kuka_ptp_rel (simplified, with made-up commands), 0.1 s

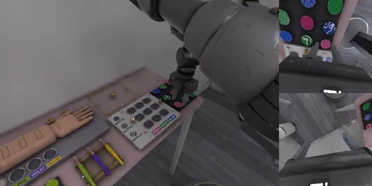R joints 120 36 -117 109 -75 20 159, 505 -279 229, 0 0 -100, 0 100 0, 110. L joints 103 5 -127 114 -52 -1 -60, 422 84 45, -1 0 -100, -96 -28 1, 43. Torso joints 720. Base. Camera 20 497 521, 69 -37 -63, -45 -89 2

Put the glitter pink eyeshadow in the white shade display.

R: PTP_REL {A1 0.21, A2 0.02, A3 0.05, A4 0.00, A5 -0.13, A6 0.21, A7 -0.04}
L: PTP_REL {A1 -0.75, A2 0.16, A3 0.46, A4 -0.31, A5 -0.63, A6 -0.40, A7 -0.28}
SET_torso({t1 -1.8})
